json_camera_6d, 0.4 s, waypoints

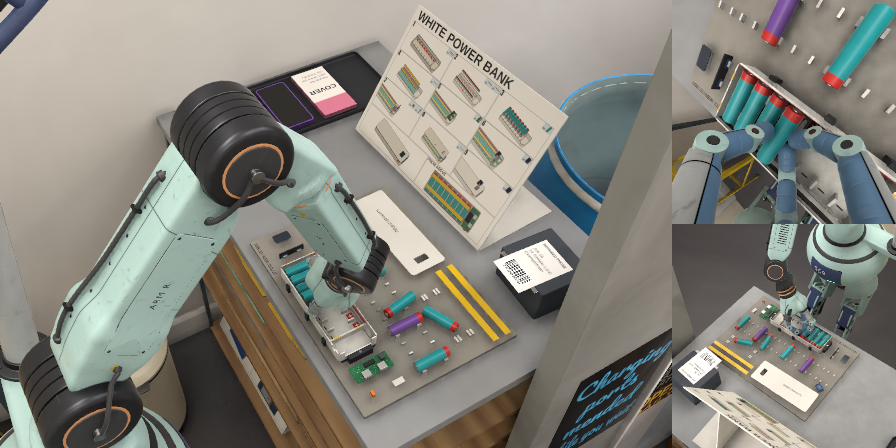R -25 120 1270, -23 26 94, 45 88 -14, 13, tips 0 -20 146, 8 9 143, -8 9 143. Base. Camera 1062, 0 -67 -74
{"arm": {"position": [-0.025, 0.120, 1.270], "rotation": [0.861, -0.394, 0.322, 0.453, 0.881, -0.135], "gripper": 0.013, "thumb": [0.000, -0.020, 0.146], "index": [0.008, 0.009, 0.143], "middle": [-0.008, 0.009, 0.143]}, "base": [0.000, 0.000, 0.000]}

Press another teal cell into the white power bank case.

{"arm": {"position": [-0.026, 0.121, 1.271], "rotation": [0.862, -0.392, 0.322, 0.453, 0.881, -0.137], "gripper": 0.017, "thumb": [0.000, -0.022, 0.146], "index": [0.010, 0.010, 0.143], "middle": [-0.010, 0.010, 0.143]}, "base": [0.000, 0.000, 0.000]}
